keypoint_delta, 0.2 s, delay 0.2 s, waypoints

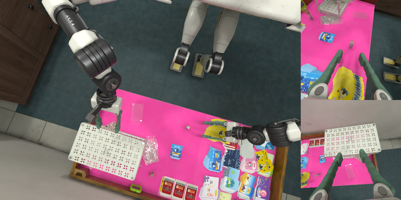R -170 702 24, -14 82 -56, -97 0 24, 60. L 315 967 13, -70 71 10, 15 0 99, 58. Camera 1080, 0 98 19, 100 0 0

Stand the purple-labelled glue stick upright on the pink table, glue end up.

R500500500505501498496501500 L502500499501500506499500498
